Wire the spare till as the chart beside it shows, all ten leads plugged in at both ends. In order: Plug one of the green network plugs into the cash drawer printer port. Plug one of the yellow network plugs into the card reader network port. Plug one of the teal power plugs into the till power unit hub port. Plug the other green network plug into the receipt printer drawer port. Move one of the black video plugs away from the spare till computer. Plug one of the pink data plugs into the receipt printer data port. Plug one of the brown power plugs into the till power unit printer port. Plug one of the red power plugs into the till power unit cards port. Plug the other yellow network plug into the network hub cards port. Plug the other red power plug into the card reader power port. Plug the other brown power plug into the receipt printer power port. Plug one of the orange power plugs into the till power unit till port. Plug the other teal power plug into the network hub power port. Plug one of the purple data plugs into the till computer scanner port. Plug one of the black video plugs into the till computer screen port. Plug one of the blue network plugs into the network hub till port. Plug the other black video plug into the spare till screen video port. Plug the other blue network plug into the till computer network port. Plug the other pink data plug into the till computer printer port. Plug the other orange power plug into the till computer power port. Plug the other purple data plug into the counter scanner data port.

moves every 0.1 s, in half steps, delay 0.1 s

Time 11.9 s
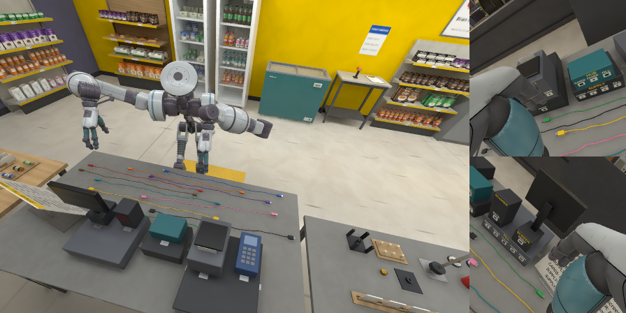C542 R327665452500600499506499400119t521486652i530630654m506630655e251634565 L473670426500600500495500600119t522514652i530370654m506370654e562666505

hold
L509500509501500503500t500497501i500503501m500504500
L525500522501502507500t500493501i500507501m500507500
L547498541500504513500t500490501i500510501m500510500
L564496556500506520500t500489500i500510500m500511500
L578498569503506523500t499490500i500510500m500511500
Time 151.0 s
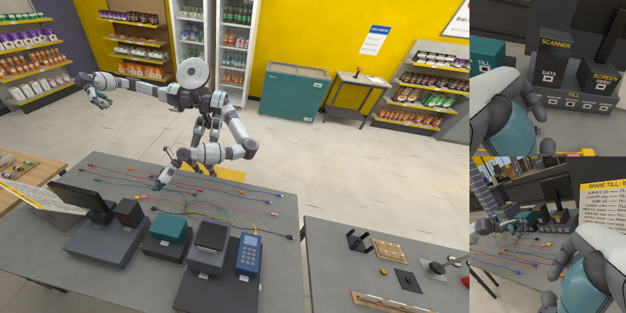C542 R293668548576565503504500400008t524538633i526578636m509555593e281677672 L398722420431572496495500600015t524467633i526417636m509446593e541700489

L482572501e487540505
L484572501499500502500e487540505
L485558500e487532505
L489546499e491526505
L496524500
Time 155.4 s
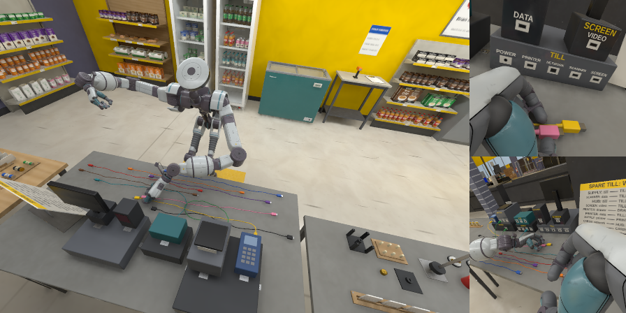C542 R293668548576564503505500400008t524538633i526578636m509555593e281676672 L378752418428570497496500600011t524465634i526420636m508446593e524719488

Li500505500
Lt500499500i500505500
Lt500498500i501505500
Lt500496500i501506500
Lt500496498i501505497
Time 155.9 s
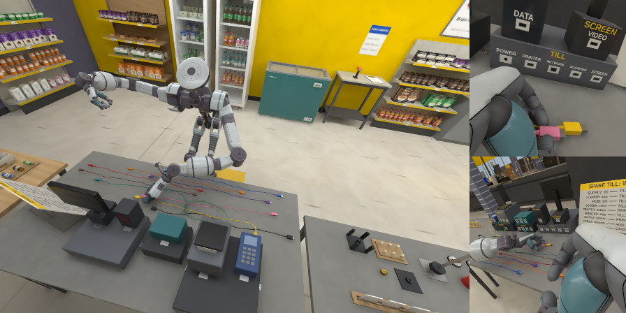C542 R293668548576564503505500400008t524538633i526578636m509555593e281676672 L378753418428570497496500600005t524462634i527426636m508446593e524719488

Lt501486493i502514492m500500497
L500502500t503477488i504522486m501501496
L500498500t503475487i505523485m501500496
L503482499m500500496
L508462497500496500500m500500496e507482494
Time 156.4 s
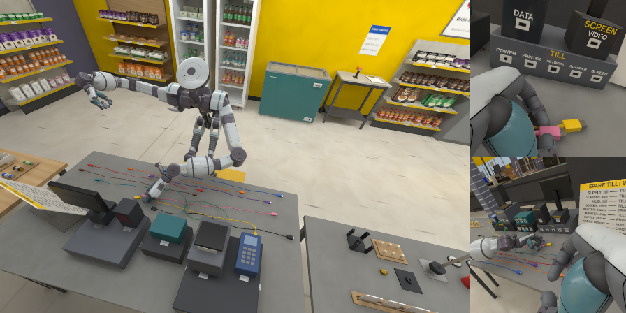C542 R293668548576564503504500400008t524538633i526578636m509555593e281676672 L378753418428570497496500600002t525460633i528428635m509447589e524719488

L527446488501486498500i505524485m500500496e516474494
L549442481502476496500m500500496e521472497
L567442474503468495500e525474498
L578446470503464495500t503474486m500500496e524476500
L586450467503460495500e524476500
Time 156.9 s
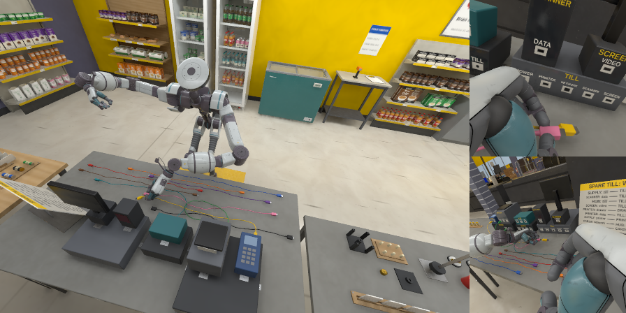C542 R293668548576564503504500400008t524538633i526578636m509555593e281677672 L389739414431571485478499598002t524460634i527428636m509446583e529712487

L588454466503460495500e522476501
L595460466503460493500m500498498e522476501
L600466465503460493500e525476503
L604476464503462493500e529478504
L607484463503464495500e532482508
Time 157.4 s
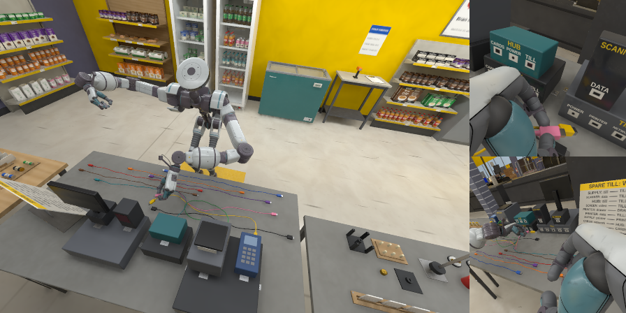C542 R293668548576564503504500400008t524538633i526578636m509555593e281676672 L410729405441574467450498586003t524460634i527428636m509445579e535708488

L608488466503466495500e531484510
L608490466503466495500e528486511
L608490466503466493500e524486509
L609492464503464493500e523482506
L606490465503464495500e522482506
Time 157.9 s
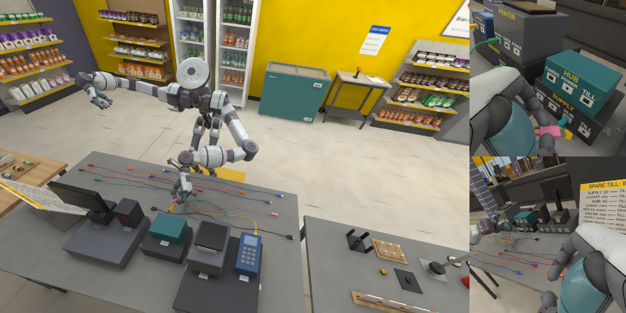C542 R293668548576564503504500400008t524538633i526578636m509555593e281676672 L438726396456577453426499568003t524460634i527428636m509444579e543704490

L606490465503466495500e519486507
L609490464503466495500e518490508
L609490464503466493500e512486503
L609490464503466493500e510486502
L606490465503466495500e508486502
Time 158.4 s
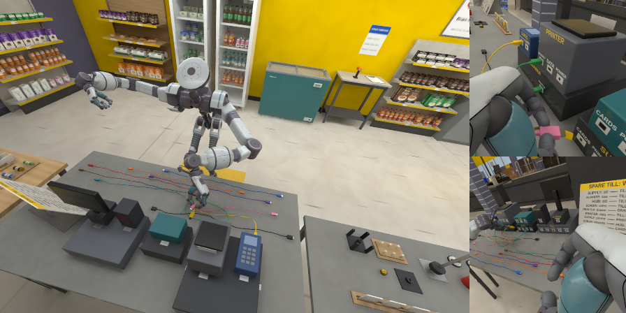C542 R293668548576564503504500400008t524538633i526578636m509555593e281676672 L466723387474579445410501543003t524460634i527428636m509444579e548700492

L606490465503466495500e506488501
L604490464503466495500e500486496
L595494460503468495500e493488492
L579500457501472494500e483488488
L544510452500484496500
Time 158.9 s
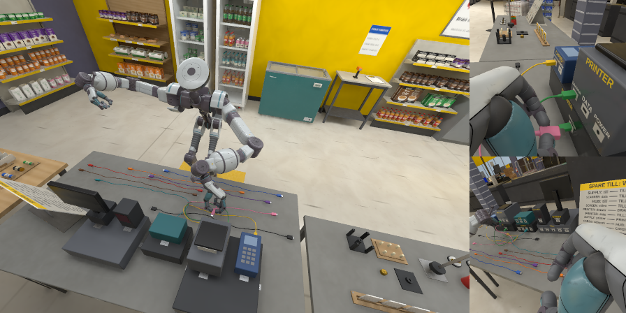C542 R293668548576565503504500400008t524538633i526578636m509555593e281677672 L493721377494582442401503516003t524460634i527428636m509444579e550697492

L512516450499492497500
L493516457
L489508466
L495502482
L496500494
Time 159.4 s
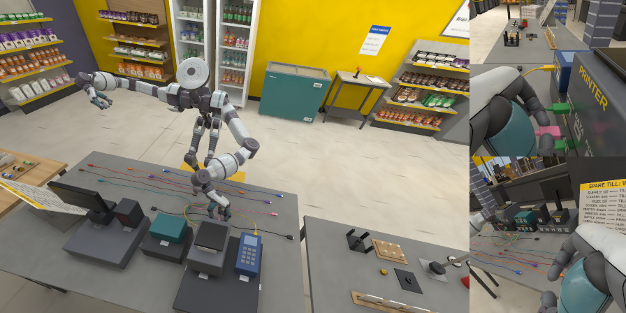C542 R293668548576565504505500400008t524538633i526578636m509555593e281677672 L498724366500582443400505507003t524460634i527428636m509444579e542697488

L500500500
hold
hold
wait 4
L501500498497500503500
L502500496492498503500
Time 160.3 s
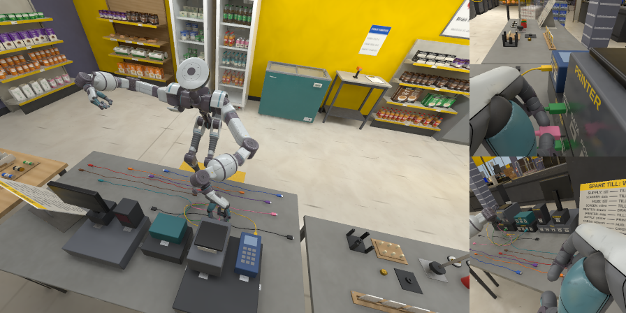C542 R293668548576564503505500400008t524538633i526578636m509555593e281677672 L498724365500581442400505508003t524460634i527428636m509444579e541697488

L501500494489498504500
L498502490492498503500
L497500488
L495500487
L497500488
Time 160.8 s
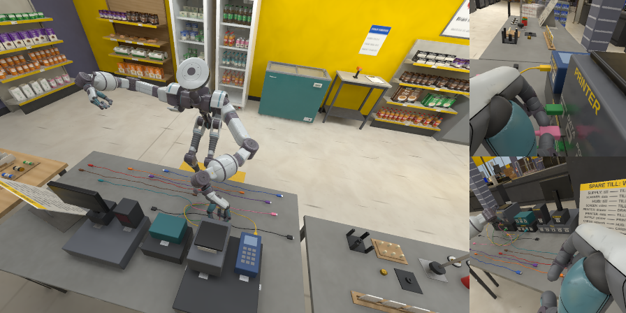C542 R293668548576565503504500400008t524538633i526578636m509555593e281677672 L498724363499578437400503506003t524460634i527428636m509444579e541698488

L498500490
hold
hold
hold
hold
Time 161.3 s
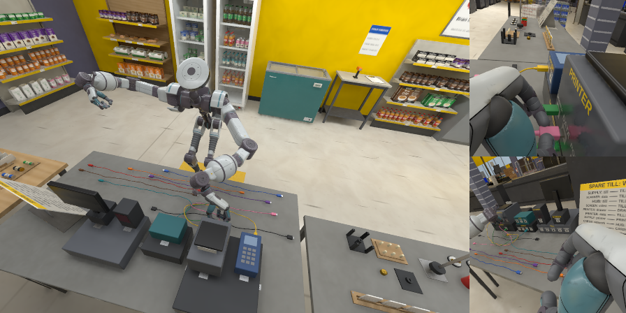C542 R293668549576564503505500400008t524538633i526578636m509555593e281676672 L497723362499578437400503506003t524459634i527428636m509444579e539698487

L498504495
hold
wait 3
L498506495
hold
hold
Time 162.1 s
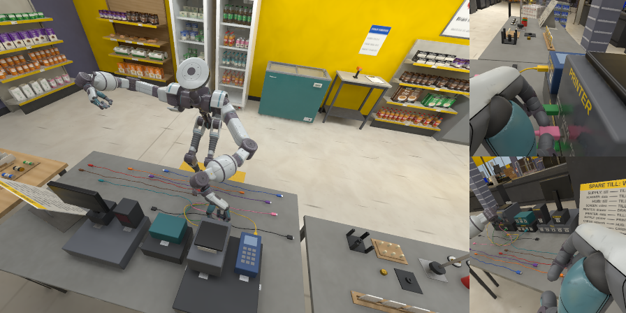C542 R293668549576564503505500400008t524538633i526578636m509555593e281676672 L497724362499578437400503505003t524459634i527428636m509444579e539698487

hold
L499504502
L501504512e515496507
L502504519e520496509
L503502521
L505500513
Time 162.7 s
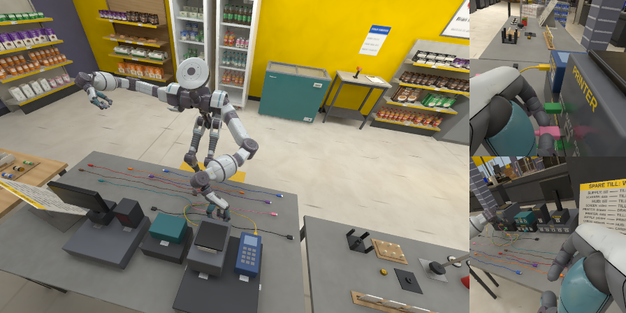C542 R293668548576564503504500400008t524538633i526578636m509555593e281676672 L497724364499578437400503506003t524459634i527428636m509444579e541698488

hold
hold
L498500499
hold
hold
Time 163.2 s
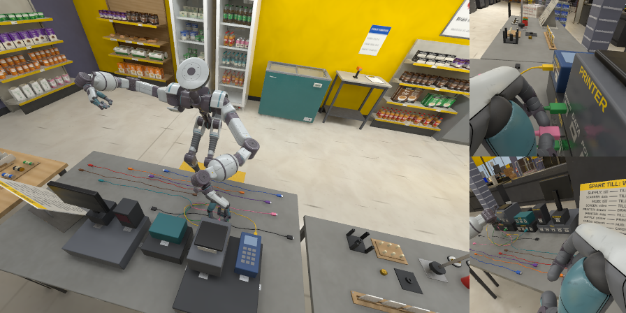C542 R293668548576564503504500400008t524538633i526578636m509555593e281676672 L498724365499578437400503506003t524459634i527428636m509444579e543698489

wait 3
L501498494
L501498487497502501500
L499498482
L499500484499500502500
L497500488
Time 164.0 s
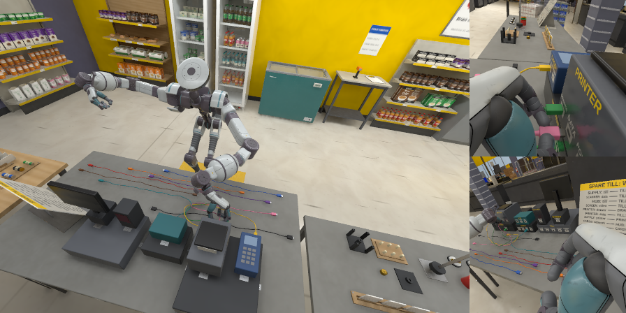C542 R293668548576564503505500400008t524538633i526578636m509555593e281676672 L498724363498577436400503507003t524459634i527428636m509444579e542698488

L498500490
hold
hold
L501504494
L501504494500502500500
